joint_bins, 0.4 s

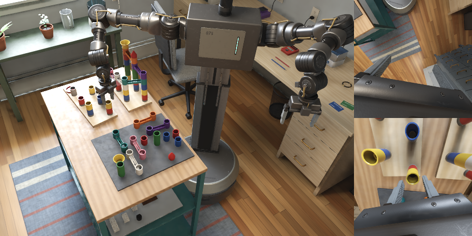R joints 79 101 -109 116 -63 -10 46, 211 -588 130, 0 0 -100, -83 55 0, 48. L joints 129 32 -128 91 -75 32 142, 539 328 419, 1 0 -100, 0 100 0, 110. Torso joints 858. Base. Camera 1524 -93 1368, -70 -6 -71, -11 99 3

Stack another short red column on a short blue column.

130 97 153 155 96 126 165 111 128 128 128 128 128 128 128 255 128 128 128 128
